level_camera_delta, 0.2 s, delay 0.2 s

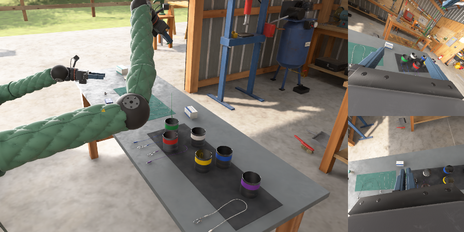R -15 308 1301, 56 72 41, 59 0 -81, 5. L -364 519 1369, 98 10 15, 17 -27 -95, 110. Camera 833, 1 48 88, 100 -3 0

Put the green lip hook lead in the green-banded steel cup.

R483550488497500504495 L499499500500500500500
